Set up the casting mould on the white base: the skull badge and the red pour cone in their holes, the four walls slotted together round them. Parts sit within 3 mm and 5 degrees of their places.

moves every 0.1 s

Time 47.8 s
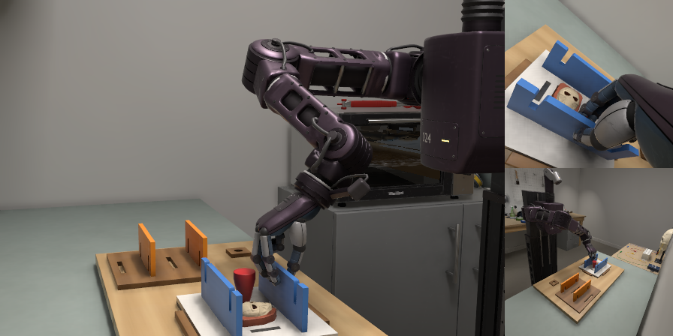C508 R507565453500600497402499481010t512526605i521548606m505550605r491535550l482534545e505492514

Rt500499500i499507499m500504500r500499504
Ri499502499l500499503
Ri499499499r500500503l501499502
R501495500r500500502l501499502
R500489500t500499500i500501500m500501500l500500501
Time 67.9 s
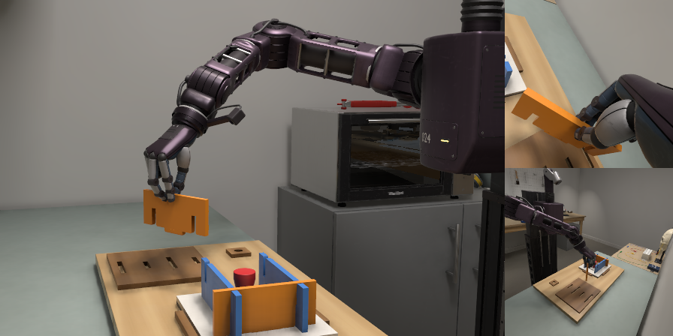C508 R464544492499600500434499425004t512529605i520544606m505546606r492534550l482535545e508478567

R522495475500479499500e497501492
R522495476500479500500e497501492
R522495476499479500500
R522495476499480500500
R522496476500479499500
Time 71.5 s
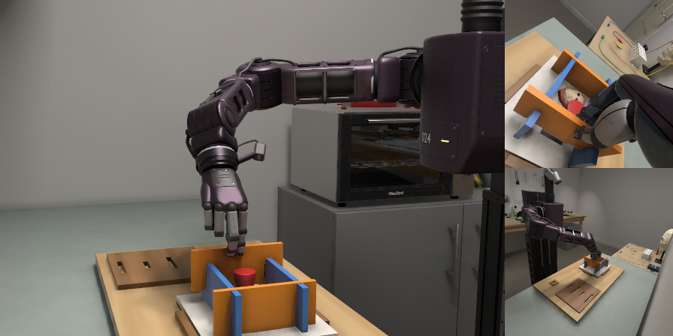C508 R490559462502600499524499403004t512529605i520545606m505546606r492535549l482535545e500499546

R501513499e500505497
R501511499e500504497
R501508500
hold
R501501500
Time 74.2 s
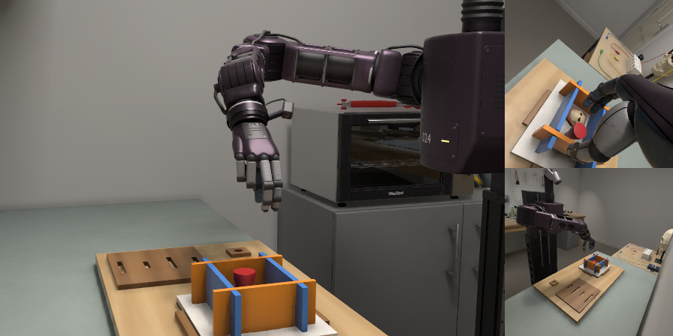C508 R502541469501600499524499403049t512509604i520570606m506570606r492534555l482532550e503485556

R509499503
hold
hold
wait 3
R501500498
hold
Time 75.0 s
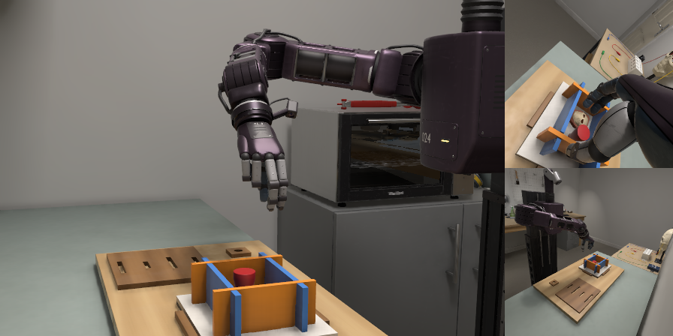C508 R503541470501600499524499403049t512509604i520570606m506570606r492534555l482532550e503484556

hold
hold
hold
hold
hold
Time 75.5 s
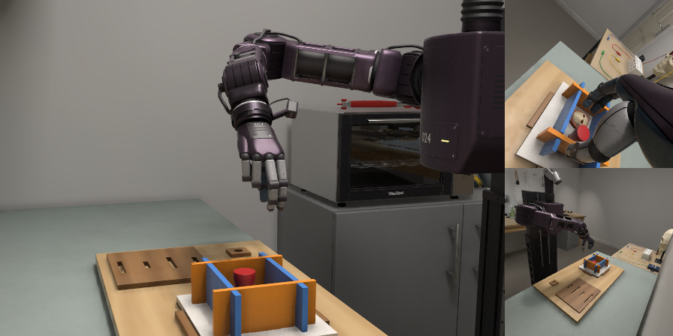C508 R503541470501600499524499403049t512509604i520570606m506570606r492534555l482532550e503484556

hold
hold
hold
hold
hold
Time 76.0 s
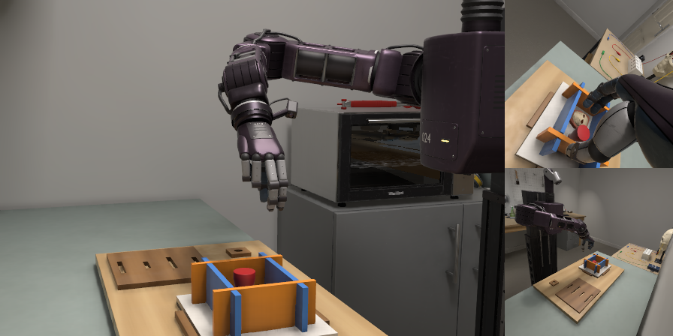C508 R503541470501600499524499403049t512509604i520570606m506570606r492534555l482532550e503484556

done
